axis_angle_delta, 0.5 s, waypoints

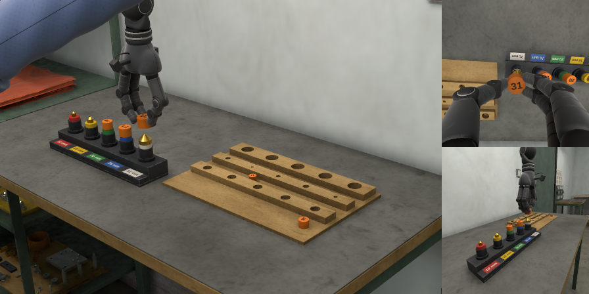R 627 -77 155, 0 3 -100, -12 99 3, 25, tips 0 -24 175, 15 22 178, -15 23 177. Camera -222 -1445 751, 57 72 -39, 78 -63 -4

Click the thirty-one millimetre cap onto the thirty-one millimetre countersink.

position: -0.1 0.5 -1.1; rotation: 0.94 0.08 -0.33 0.5; gripper: 1.0; thumb: 0.0 2.6 -1.2; index: 0.0 -2.3 -0.9; middle: 0.0 -2.0 -0.7
